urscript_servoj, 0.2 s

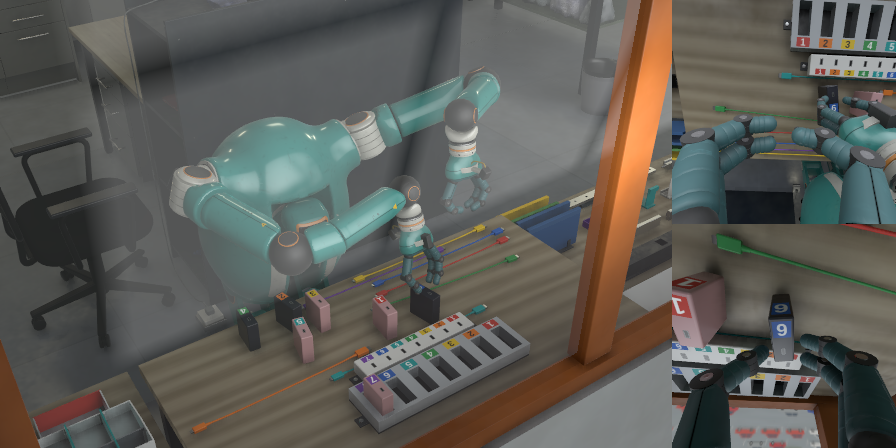R joints 100 10 -64 88 68 -97 -8, 413 160 99, 27 7 -96, -21 98 1, 34, tips 0 -25 145, 12 26 146, -12 25 146. L joints 113 91 -73 119 -70 93 -36, 399 283 246, 15 0 -99, 0 -100 0, 14, tips 0 16 130, 12 -15 131, -12 -15 131. Torso joints 466. Base. Camera 1554 -736 1233, -72 42 -55, 52 85 -4
servoj([1.7412, 0.1724, -1.1185, 1.5333, 1.1900, -1.6932, -0.1339]) # right
rq_move(187) # right
set_thumb([0.000, -0.025, 0.145]) # right
set_index([0.012, 0.026, 0.146]) # right
set_middle([-0.012, 0.025, 0.146]) # right
servoj([1.9684, 1.5900, -1.2796, 2.0778, -1.2250, 1.6307, -0.6200]) # left
rq_move(226) # left
set_thumb([0.000, 0.016, 0.130]) # left
set_index([0.012, -0.015, 0.131]) # left
set_middle([-0.012, -0.015, 0.131]) # left
set_torso([0.466])
set_base([0.000, 0.000, 0.0000])

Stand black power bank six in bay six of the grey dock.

servoj([1.7111, 0.1709, -1.1433, 1.5379, 1.1629, -1.6688, -0.1343]) # right
rq_move(179) # right
set_thumb([0.000, -0.028, 0.145]) # right
set_index([0.012, 0.027, 0.146]) # right
set_middle([-0.012, 0.026, 0.146]) # right
set_base([0.000, 0.000, 0.0001])
